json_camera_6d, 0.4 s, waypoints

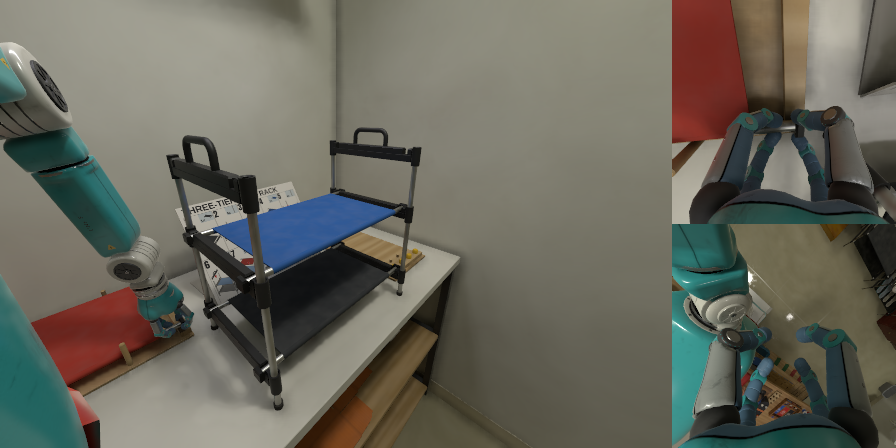R 117 -90 -490, 13 96 26, -68 28 -68, 40, tips 0 -27 123, 27 0 123, 0 27 123, -27 0 123. L -388 243 604, -1 82 57, -2 -57 82, 19, tips 0 19 121, 12 0 121, 0 -13 121, -22 0 122. Base. Head 43 23. Camera 498, 0 -92 -39
{"right": {"position": [0.117, -0.090, -0.490], "rotation": [0.721, 0.083, -0.688, -0.680, 0.277, -0.679], "gripper": 0.040, "thumb": [0.000, -0.027, 0.123], "index": [0.027, 0.000, 0.123], "middle": [0.000, 0.027, 0.123], "ring": [-0.027, 0.000, 0.123]}, "left": {"position": [-0.388, 0.243, 0.604], "rotation": [-1.000, 0.002, -0.028, -0.024, -0.568, 0.823], "gripper": 0.019, "thumb": [0.000, 0.019, 0.121], "index": [0.012, 0.000, 0.121], "middle": [0.000, -0.013, 0.121], "ring": [-0.022, 0.000, 0.122]}, "base": [0.000, 0.000, 0.000], "head": [0.749, 0.401]}

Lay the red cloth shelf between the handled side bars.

{"right": {"position": [0.118, -0.090, -0.490], "rotation": [0.721, 0.083, -0.688, -0.680, 0.277, -0.679], "gripper": 0.040, "thumb": [0.000, -0.027, 0.123], "index": [0.027, 0.000, 0.123], "middle": [0.000, 0.027, 0.123], "ring": [-0.027, 0.000, 0.123]}, "left": {"position": [-0.388, 0.226, 0.601], "rotation": [-0.999, -0.006, -0.031, -0.022, -0.568, 0.823], "gripper": 0.004, "thumb": [0.000, -0.015, 0.092], "index": [-0.030, 0.000, 0.070], "middle": [0.000, 0.030, 0.070], "ring": [0.025, 0.000, 0.070]}, "base": [0.000, 0.000, 0.000], "head": [0.746, 0.401]}
